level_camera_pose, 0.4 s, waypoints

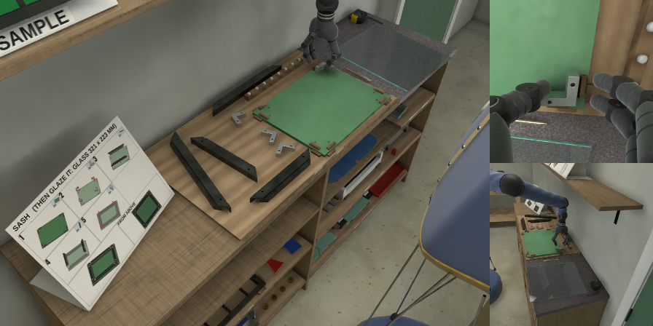R 285 1045 1528, 1 100 0, -76 1 66, 51, tips 0 -38 177, 15 36 178, -15 36 178. Base. Camera 1124, 0 73 69, 100 0 0
R571761632501600500424501566051t500500500i500500500m500500500 B500500500

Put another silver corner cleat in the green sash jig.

R558757620501600500401501512051
